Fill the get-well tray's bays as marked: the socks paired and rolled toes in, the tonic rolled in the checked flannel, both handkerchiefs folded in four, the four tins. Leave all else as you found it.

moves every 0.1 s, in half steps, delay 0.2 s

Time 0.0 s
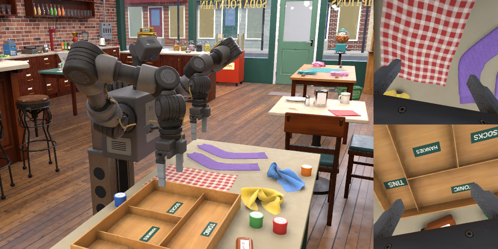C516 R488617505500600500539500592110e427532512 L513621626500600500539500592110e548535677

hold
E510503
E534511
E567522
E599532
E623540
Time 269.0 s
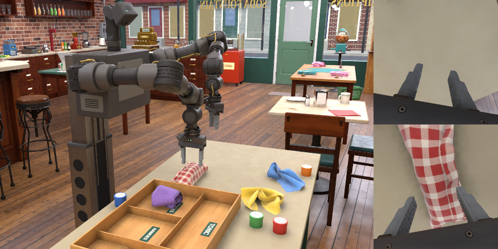C516 R506652619500600500408500539067e484550572 L533628683500600500463500593043e539529736

R498530501
R498528501
R500524500
R499518498
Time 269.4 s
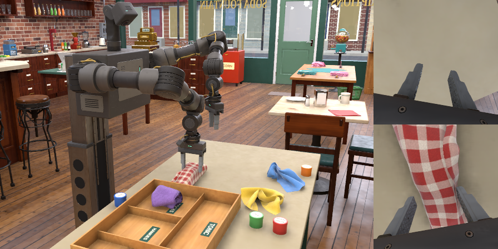C516 R505659619499600500408499539067e485557573 L533628683500600500463500593043e539529736

hold
hold
hold
R500500500500500500469
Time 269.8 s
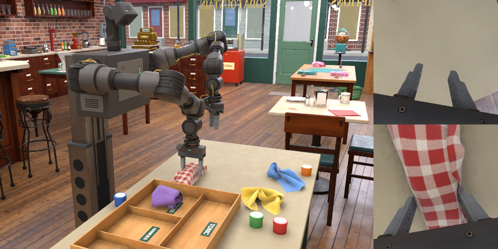C516 R505662619500600500408500539067e485559573 L533628683500600500463500593043e539529736

hold
hold
hold
hold
hold
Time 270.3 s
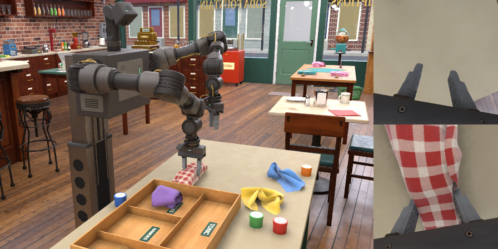C516 R505662619499600500408499539053e485559573 L533628683500600500463500593043e539529736

hold
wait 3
R500484500
R502466499
R504444495
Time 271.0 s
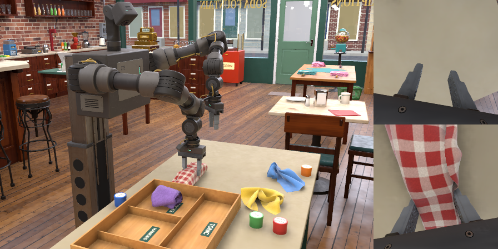C516 R505662619500600500408500539053e485559573 L533628683500600500463500593043e539529736

R504432491e494442490
R505424485
R507428477
R512440462
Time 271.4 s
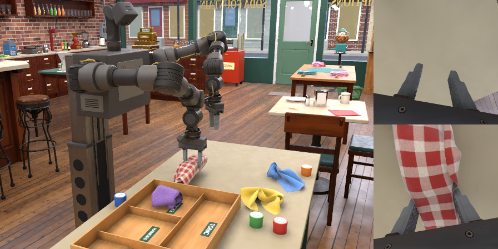C516 R506649618500600500408499539053e483548571 L533628683500600500463500593043e539529736

R514452450
R515462440
R513468436
R514472433
